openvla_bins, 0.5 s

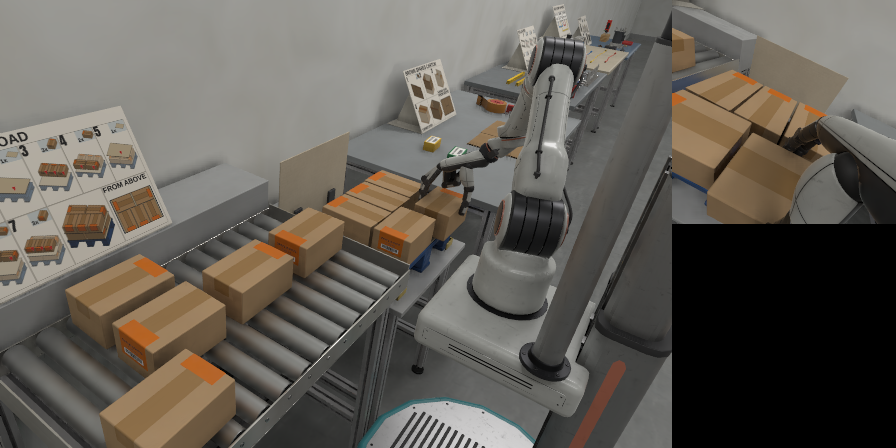R 344 -67 1576, -22 92 33, -83 -35 44, 112, tips 22 4 177, 33 137 178, 9 137 178, -14 61 79, -31 59 72. Base. Camera 816, 9 -86 -51

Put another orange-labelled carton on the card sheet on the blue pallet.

127 139 134 128 128 128 183 126 107 129 128 138 127 129 137 129 128 128 128 128 128 128 128 128 128
